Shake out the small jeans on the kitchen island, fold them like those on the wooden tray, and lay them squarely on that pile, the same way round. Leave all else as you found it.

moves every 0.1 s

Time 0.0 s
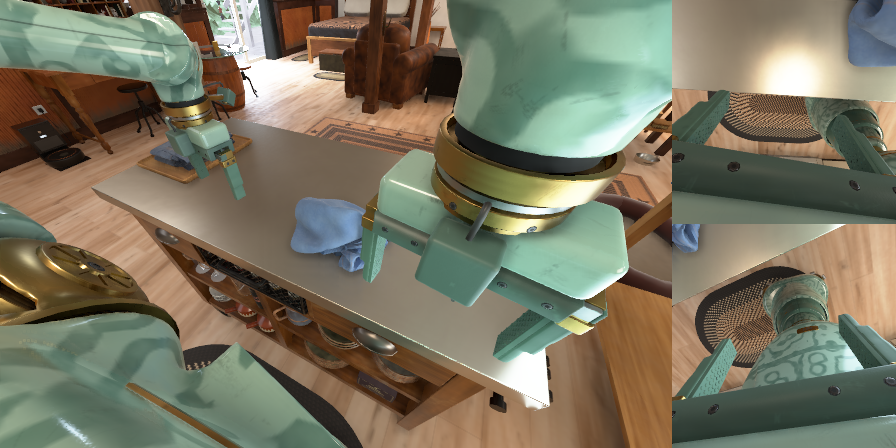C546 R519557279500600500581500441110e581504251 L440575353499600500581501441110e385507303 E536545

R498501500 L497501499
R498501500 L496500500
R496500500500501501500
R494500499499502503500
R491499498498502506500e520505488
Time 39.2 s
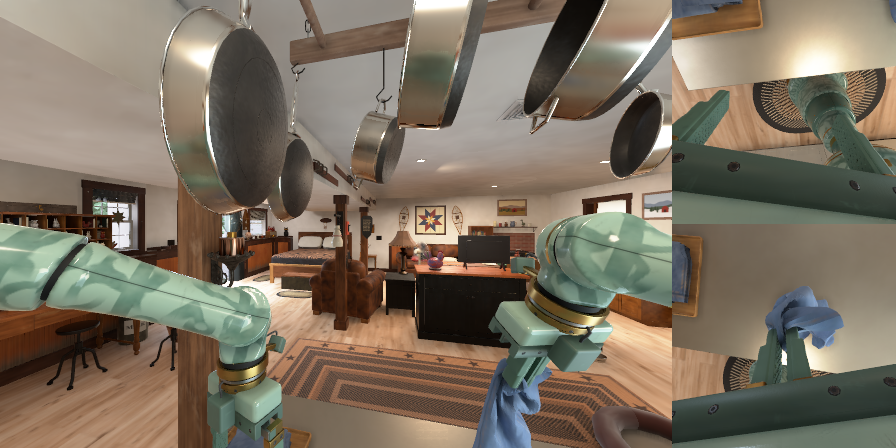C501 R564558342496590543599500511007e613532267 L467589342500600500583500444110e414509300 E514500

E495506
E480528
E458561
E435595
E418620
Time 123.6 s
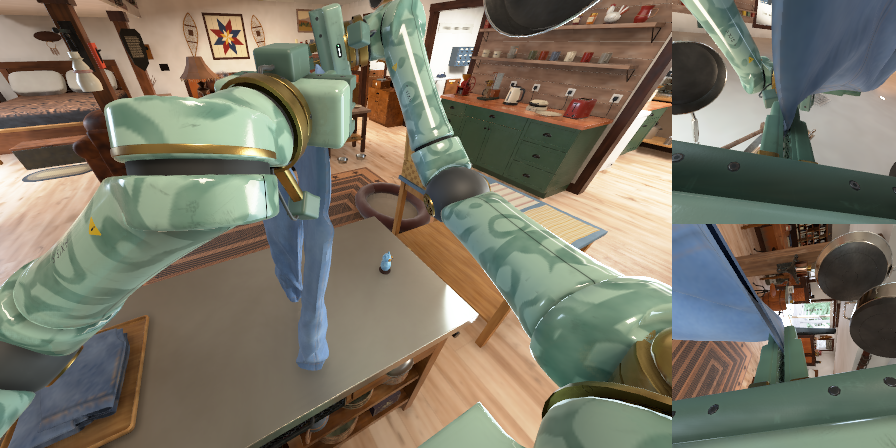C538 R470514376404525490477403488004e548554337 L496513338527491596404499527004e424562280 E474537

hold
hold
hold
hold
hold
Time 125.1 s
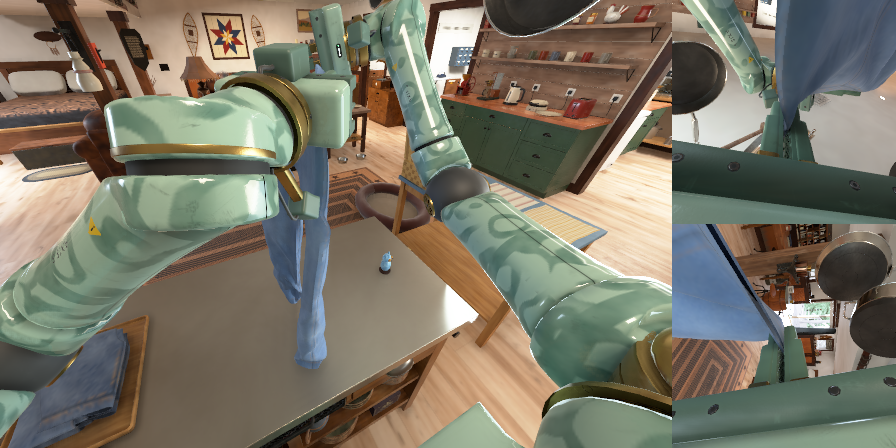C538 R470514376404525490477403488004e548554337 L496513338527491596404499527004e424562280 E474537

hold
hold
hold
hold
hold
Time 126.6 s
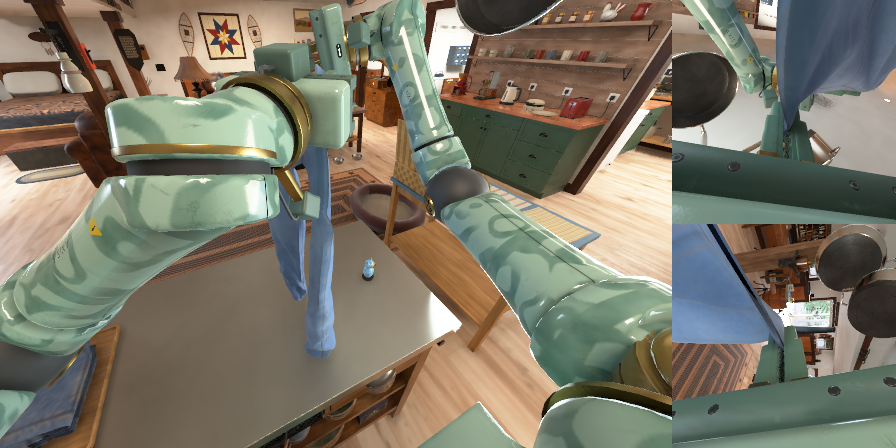C538 R470514376403524490477403488004e547554337 L496513338527491596404499527004e423562280 E474537

hold
B500497500
B500495500
B500494500
B500494500
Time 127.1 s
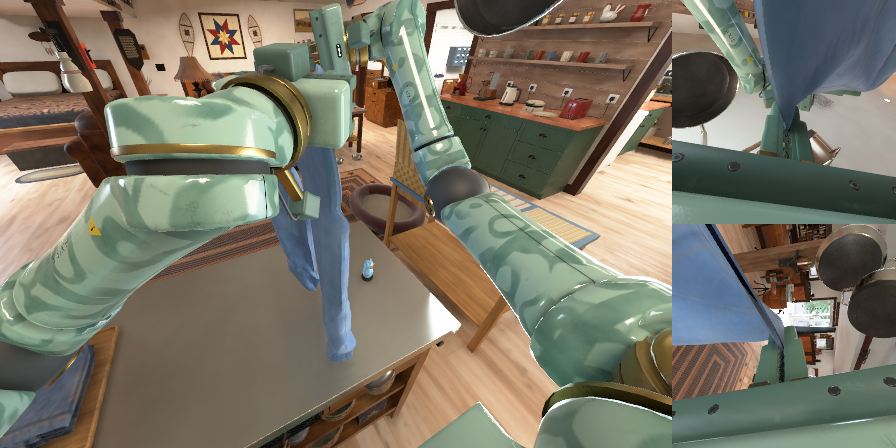C538 R470514376404524490477403488004e548554337 L496513338527491596404499527004e424562280 E474537

B500493500
B500492500
B500491500
B500491500
B500490500
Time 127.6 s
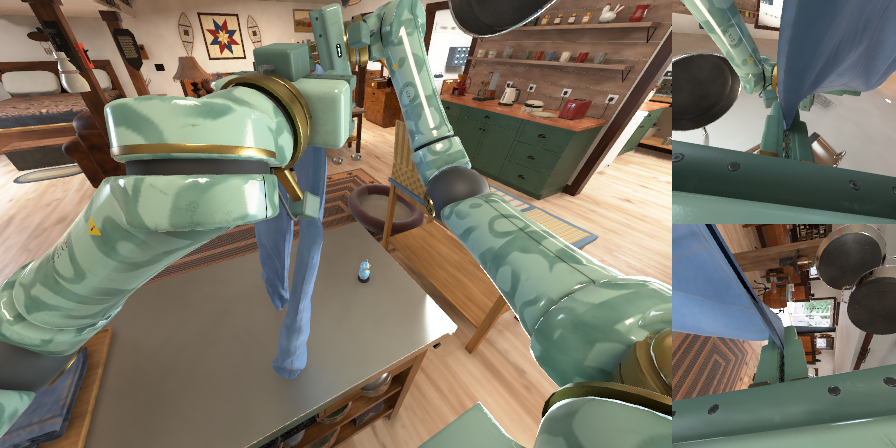C538 R470514376404525490477403488004e547554337 L496513338527491596404499527004e423562280 E474537

B500490500
B500490500
B500489500
B500489500
B500489500
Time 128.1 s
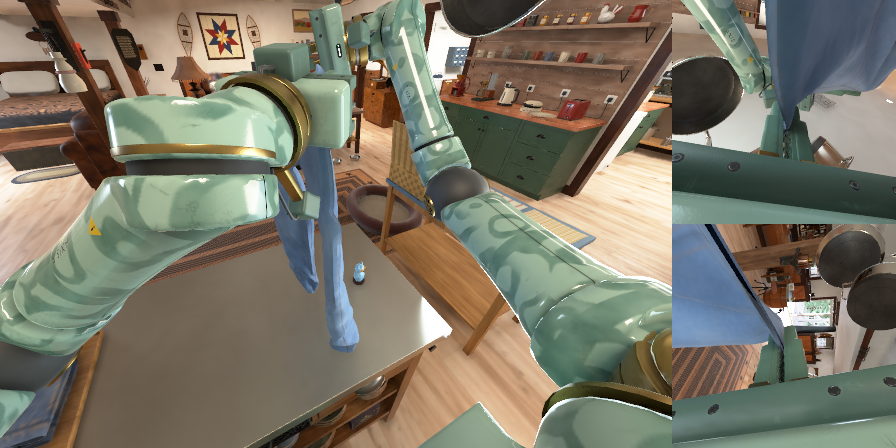C538 R470514376404525490477403488004e548554337 L496513338527491596404499527004e424562280 E474537

B500489500
B500489500
B500489500
B500490500
B500490500
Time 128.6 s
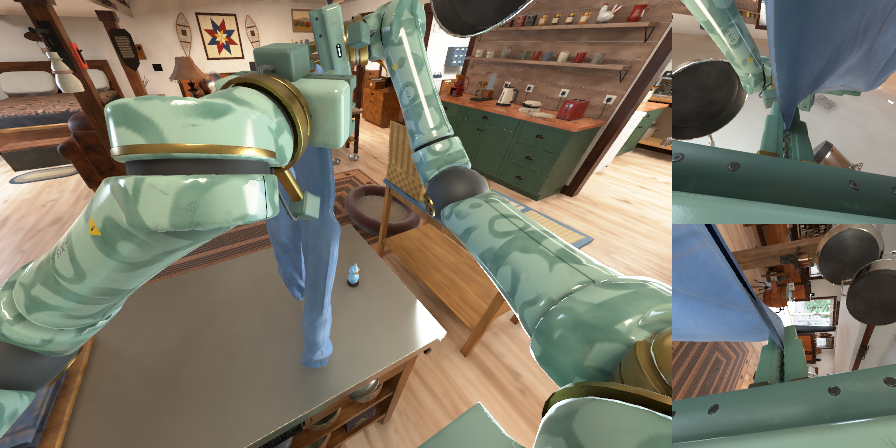C538 R470514376404525490477403488004e548554337 L496513338527491596404499527004e423562280 E474537

B500491500
B500491500
B500492500
B500493500
B500494500
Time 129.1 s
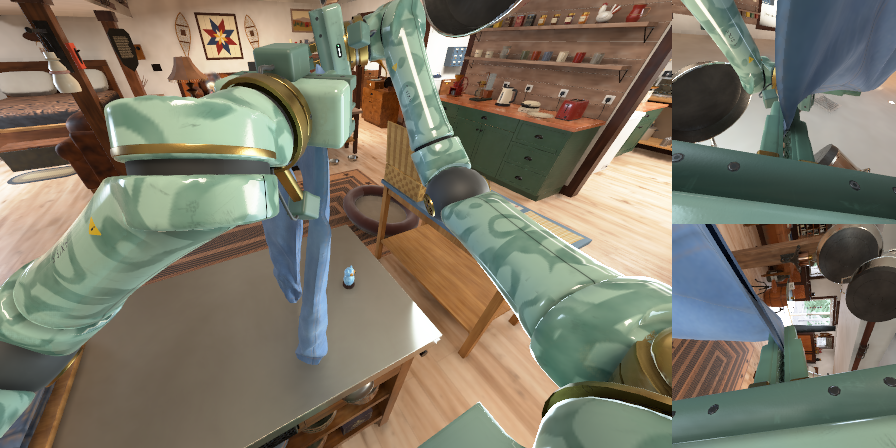C538 R470514376404525490477403488004e548554337 L496513338527491596404499527004e424562280 E474537

B500495500
B500496500
B500497500
hold
hold
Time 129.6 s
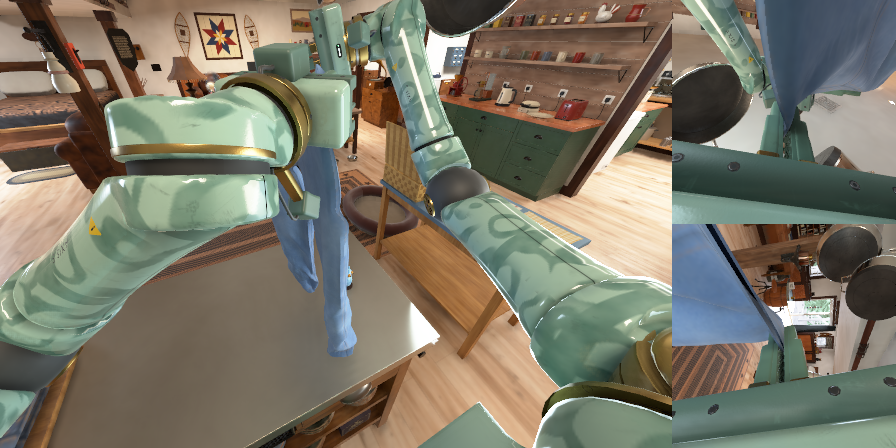C538 R470514376404525490477403488004e547554337 L496513338527491596404499527004e423562280 E474537

B500499500
hold
B500498500
B500497500
B500495500
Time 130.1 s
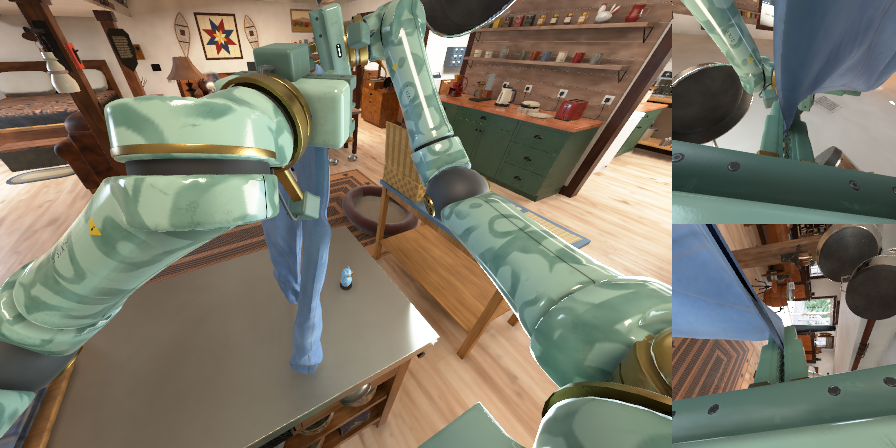C538 R470514376404525490477403488004e548554337 L496513338527491596404499527004e424563280 E474537

B500495500
B500495500
B500495500
B500495500
B500495500
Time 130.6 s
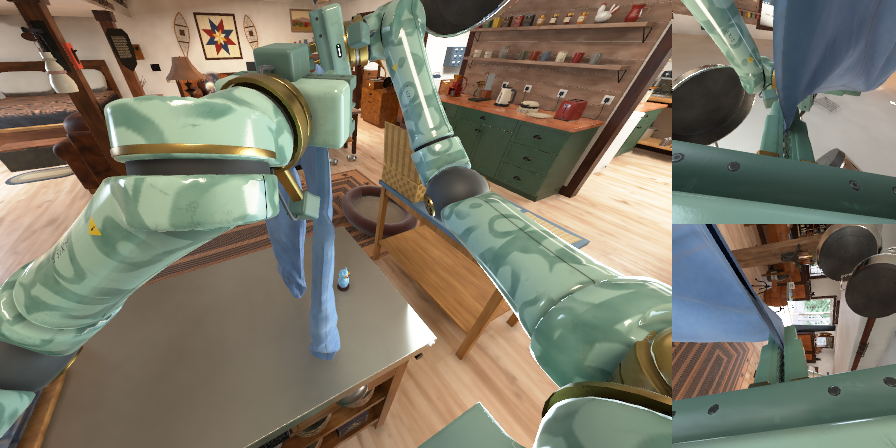C538 R470514376404525490477403488004e548554337 L496513338527491596404499527004e424562280 E474537

B500496500
B500497500
B500498500
hold
hold
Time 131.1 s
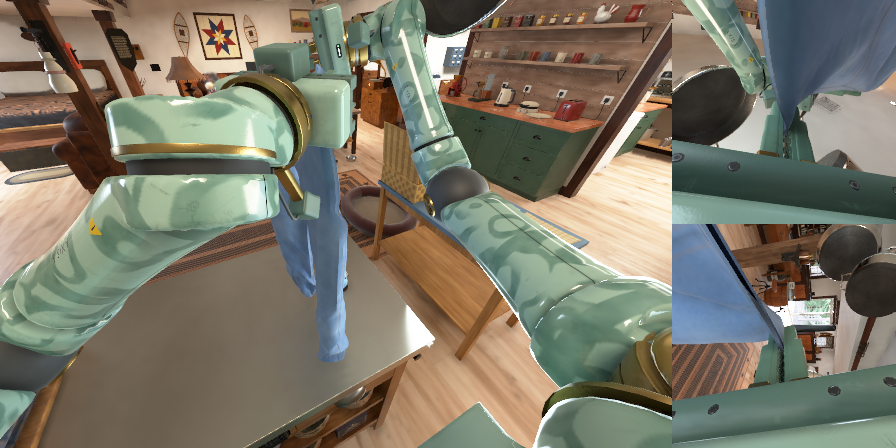C538 R470514376404525490477404488004e548554337 L496513338527491596404499527004e424562280 E474537

hold
R501501499 L501501499
hold
hold
L502500499
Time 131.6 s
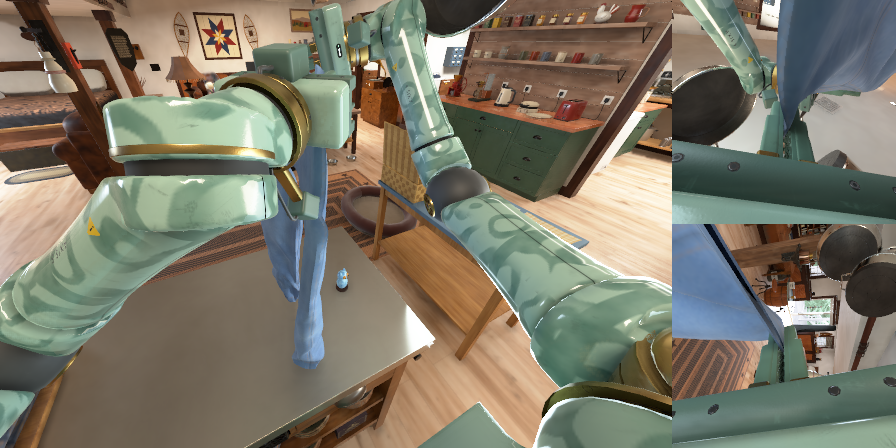C538 R470514375404525490476404488004e548555337 L496513338527491596404499527004e424563280 E474537

hold
hold
hold
hold
hold
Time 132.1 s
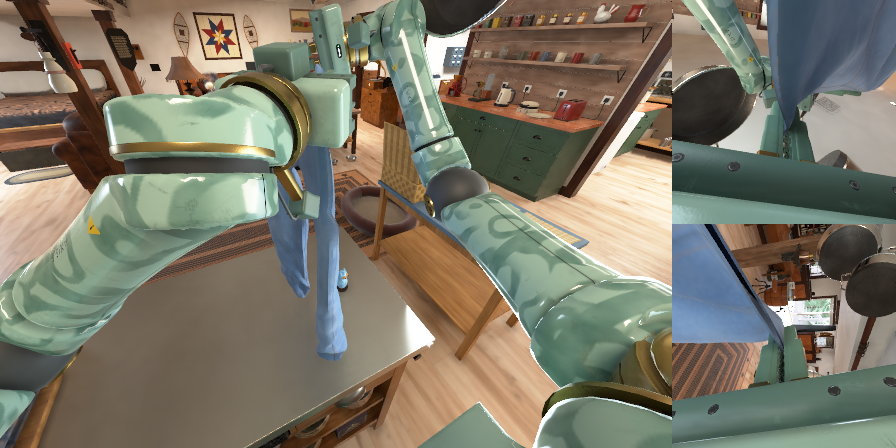C538 R470514375404525490476404488004e548555337 L496513338527491596404499527004e424562280 E474537

hold
hold
hold
hold
hold
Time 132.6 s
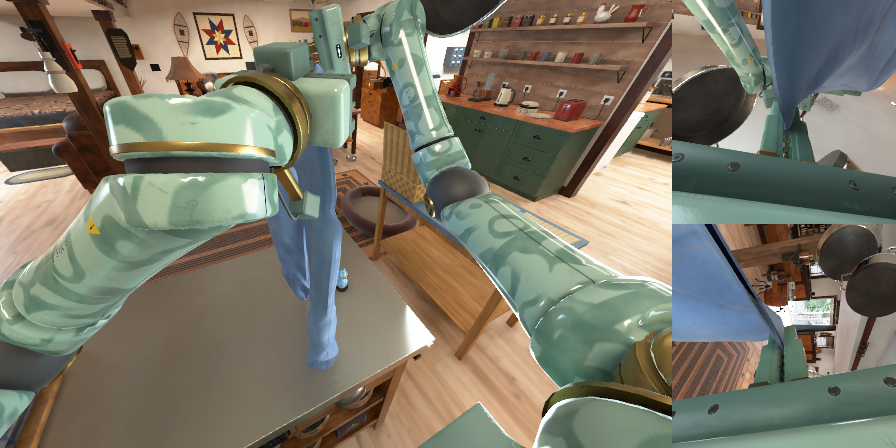C538 R470514375404525490476404488004e548555337 L496513338527491596404499527004e424562280 E474537

hold
hold
hold
hold
hold
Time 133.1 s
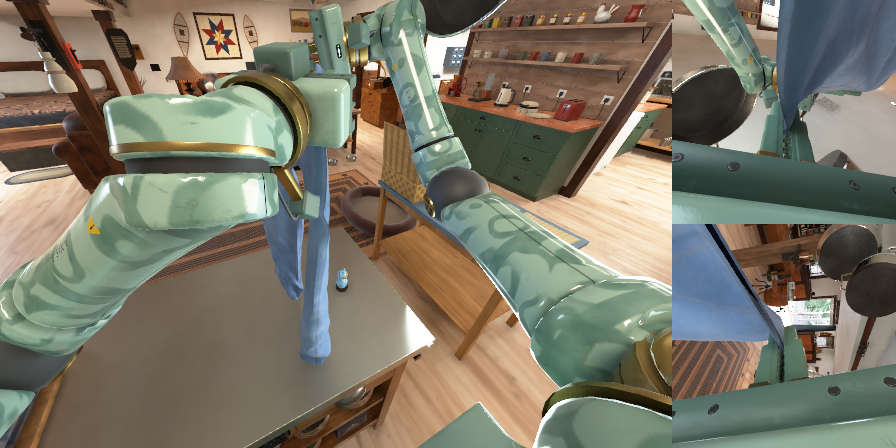C538 R470514375404525490477404488004e548555337 L496513338527491596404499527004e424562280 E474537

hold
hold
hold
hold
hold
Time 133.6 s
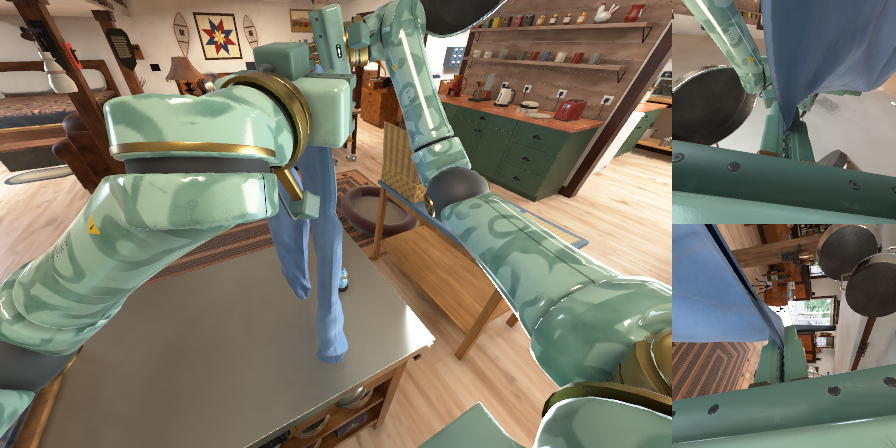C538 R470514375404525490476404488004e548555337 L496513338527491596404499527004e424562280 E474537

hold
hold
hold
hold
hold
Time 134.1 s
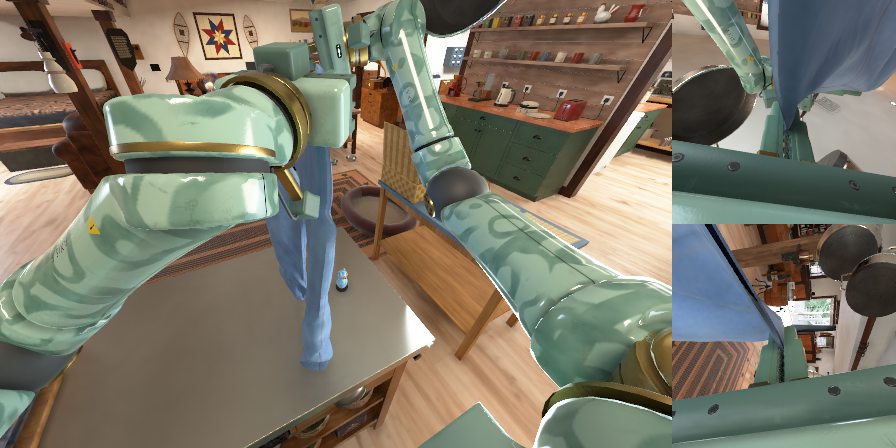C538 R470514375404525490476404488004e548555337 L496513338527491596404499527004e424562280 E474537

hold
hold
hold
hold
hold
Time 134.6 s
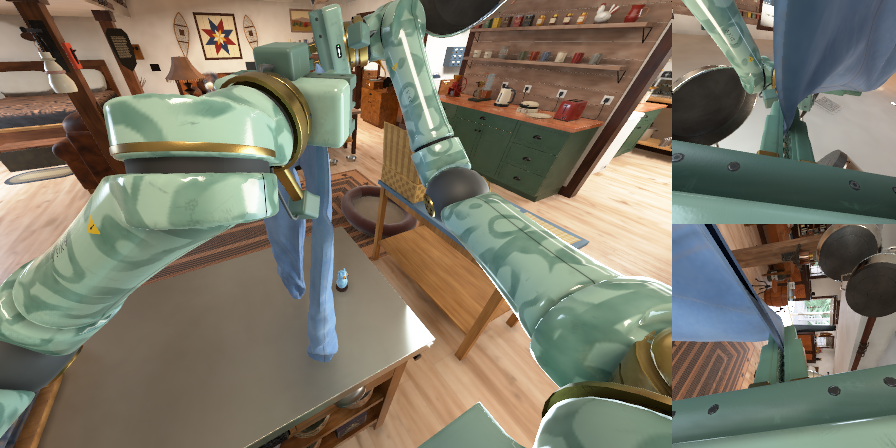C538 R470514375404525490476404488004e548555337 L496513338527491596404499527004e424562280 E474537

hold
hold
hold
hold
hold
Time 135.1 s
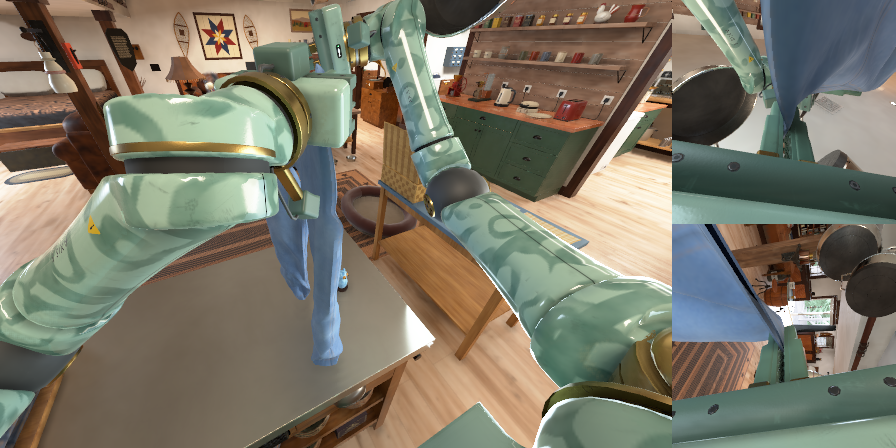C538 R470514375404525490476404488004e548555337 L496513338527491596404499527004e424562280 E474537

hold
hold
hold
hold
hold
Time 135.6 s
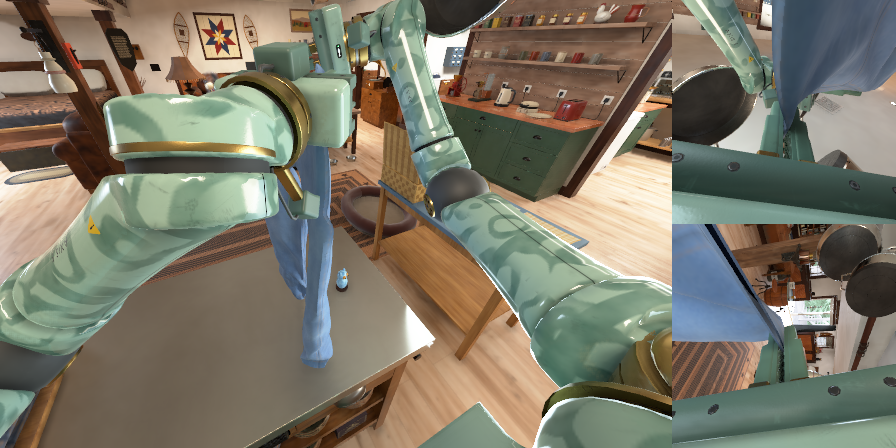C538 R470514375404525490476404488004e548555337 L496513338527491596404499527004e424562280 E474537

hold
hold
hold
hold
hold
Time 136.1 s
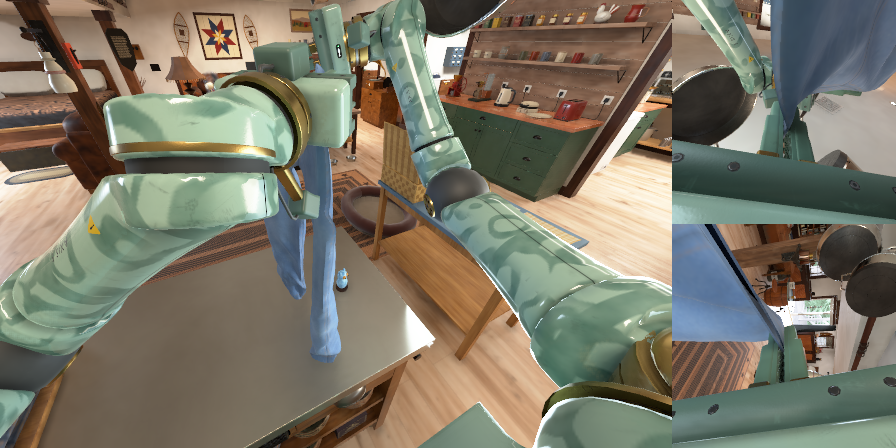C538 R470514375404525490476404488004e548555337 L496513338527491596404499527004e424562280 E474537

hold
hold
hold
hold
hold
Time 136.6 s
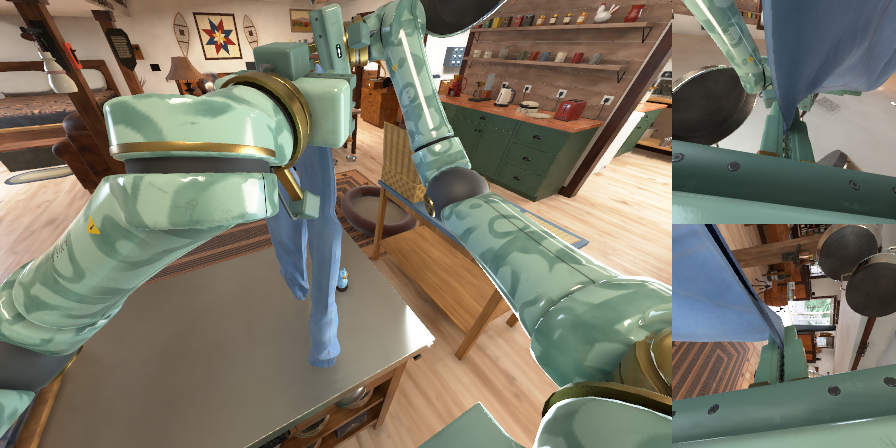C538 R470514375404525490476404488004e548555337 L496513338527491596404499527004e424562280 E474537

hold
hold
hold
hold
hold
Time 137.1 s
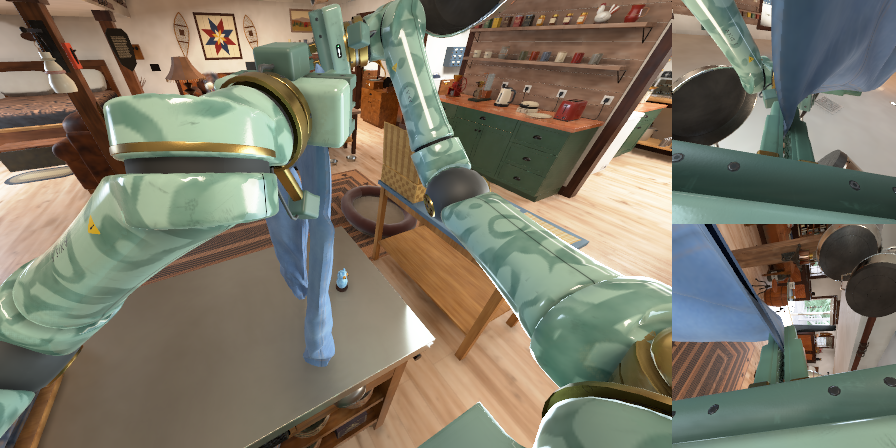C538 R470514375404525490476404488004e548555337 L496513338527491596404499527004e424562280 E474537

hold
hold
hold
hold
hold
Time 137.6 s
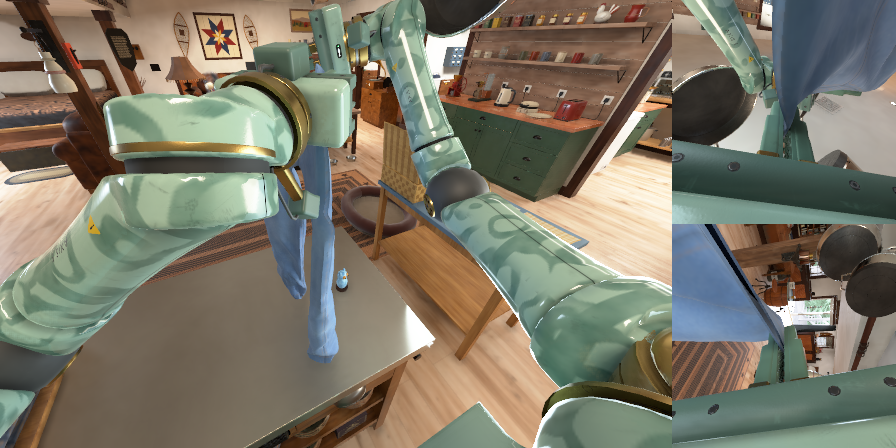C538 R470514375404525490477404488004e548555337 L496513338527491596404499527004e424562280 E474537

hold
hold
hold
hold
hold
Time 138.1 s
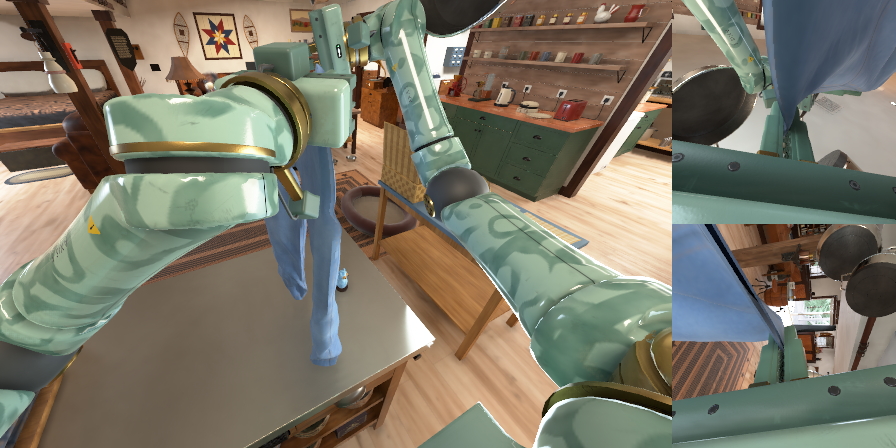C538 R470514375404525490476404488004e548555337 L496513338527491596404499527004e424562280 E474537

hold
hold
hold
hold
hold
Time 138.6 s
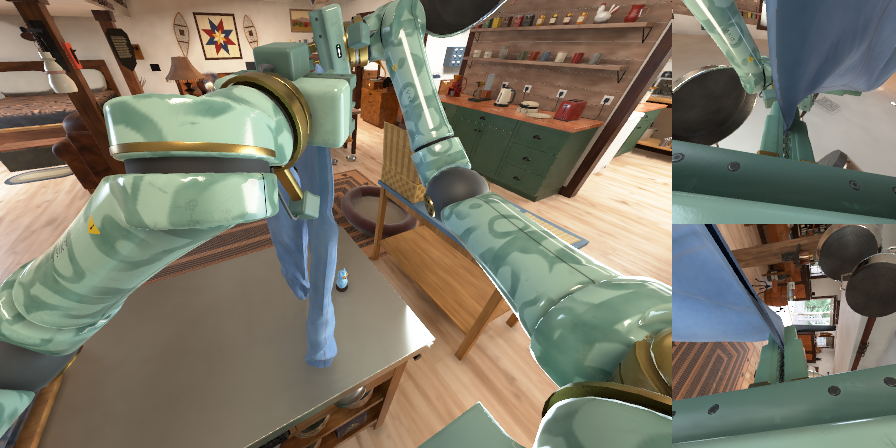C538 R470514375404525490476404488004e548555337 L496513338527491596404499527004e424562280 E474537

hold
hold
hold
hold
hold
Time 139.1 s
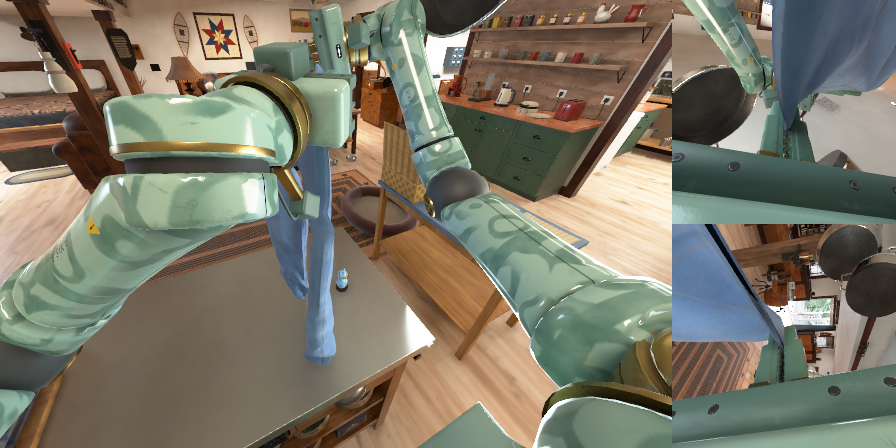C538 R470514375404525490476404488004e548555337 L496513338527491596404499527004e424562280 E474537

hold
hold
hold
hold
hold
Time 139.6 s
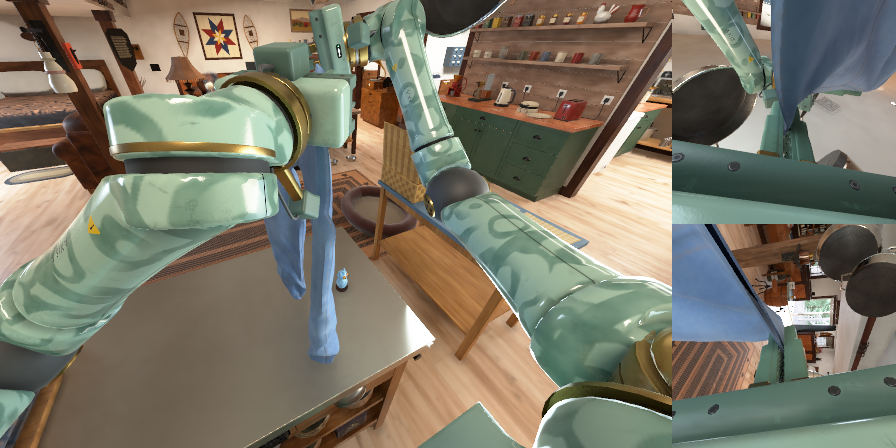C538 R470514375404525490476404488004e548555337 L496513338527491596404499527004e424562280 E474537

hold
hold
hold
hold
hold
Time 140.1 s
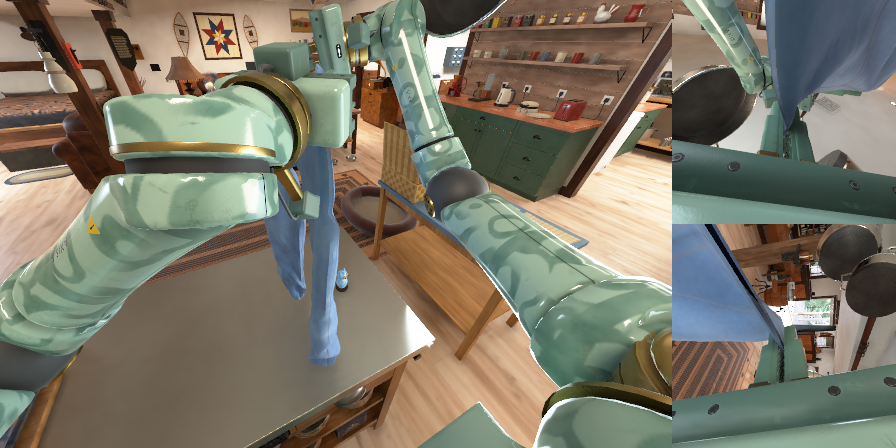C538 R470514375404525490476404488004e548555337 L496513338527491596404499527004e424562280 E474537

hold
hold
hold
R493506497 L493507496
R486512494500500499500 L486512493
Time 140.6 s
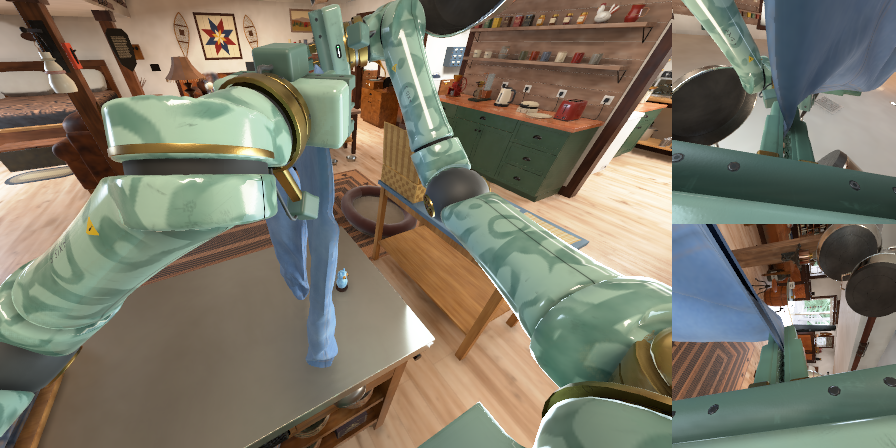C538 R469515375404524490477403488004e547555337 L494514338527491596404499527004e422563280 E474537

R480516492500499499500 L481515492499501500500
R479514492501499499500 L480515491
R479515493501499499500 L481516491499501500500
R482514494500499499500 L483515492499501500500
R483517494500500498500 L484517491
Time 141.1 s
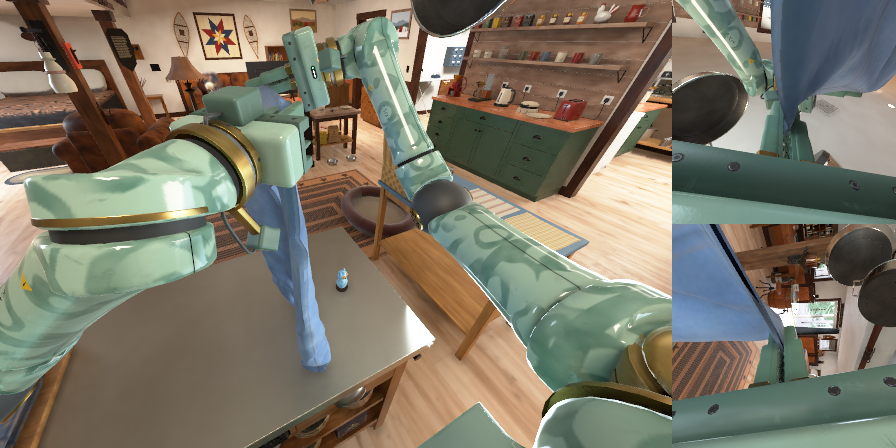C538 R459523372404527489475404487004e542560336 L485521334528492596404499528004e412570274 E474537

R483519493501500496500 L484519490499502500500
R482520492502500496500 L484520490499503500500
R481519492502500496500 L484520490498503500500e481512483
R482520493502500496500 L484520490
R483520494502500496500 L484520490499502500500
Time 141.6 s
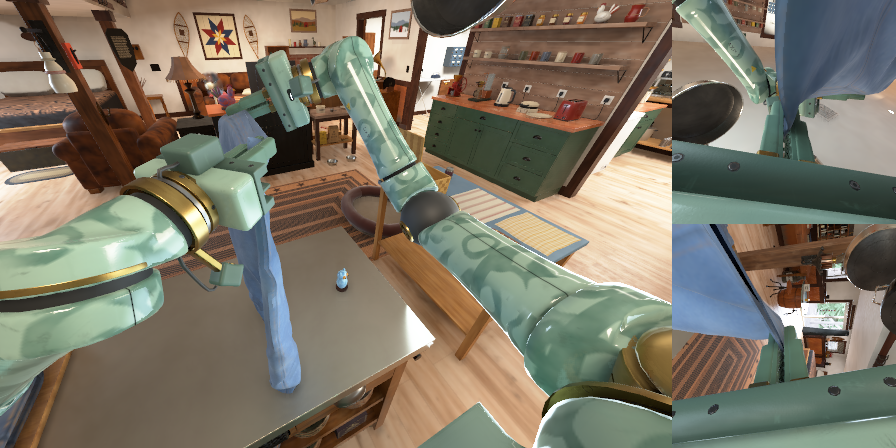C538 R450532368407534489468407484004e538564334 L476531330531494595405500531004e402577264 E474537

R483520494502500496500 L485520490499503500500
R483520494502500496500 L485520490499503500500
R482520493502500496500 L485520489499503500500
R482520493502500496500 L485520489498503500500
R483520494502500496500 L485520489498503500500
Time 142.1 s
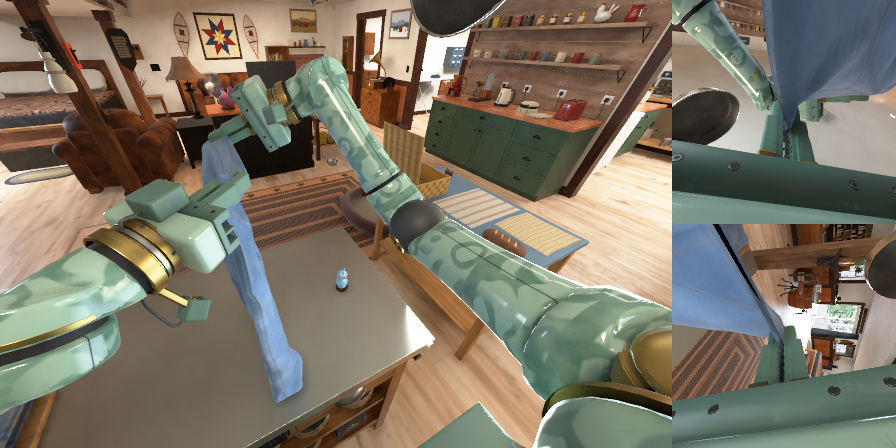C538 R441543364409541490462410480004e533567332 L467541326534495594406500534004e391582251 E474537

R483520494502500496500 L485520489499503500500
R482521494502500496500 L485521489499504500500
R482522493502500496500 L484522488
R482522493502501495500 L484522488498504499500
R482522493502501495500 L484522487498504499500
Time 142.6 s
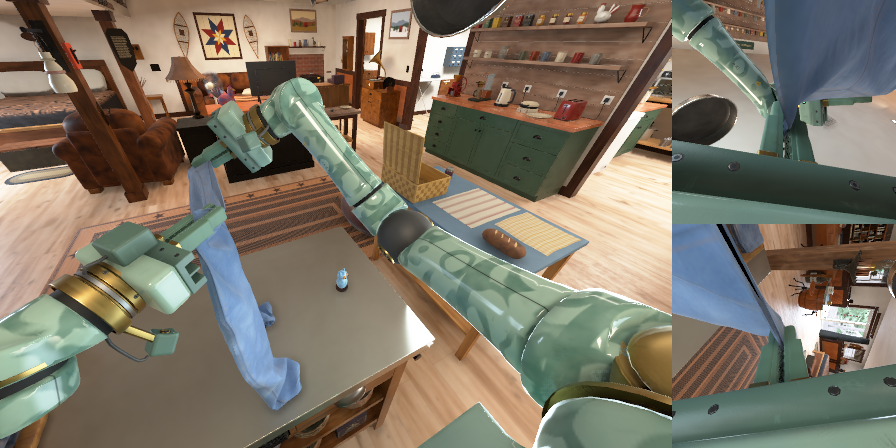C538 R433552360412547490456413477004e528570330 L458550322537496593407499537004e382585235 E474537

R481522493502500496500 L484522487498504499500
R482522493502500496500 L485522488499504499500
R482522493502501495500 L485522488499504499500
R482521493502501495500 L484522488498504499500
R481521493502501496500 L484523487498504499500
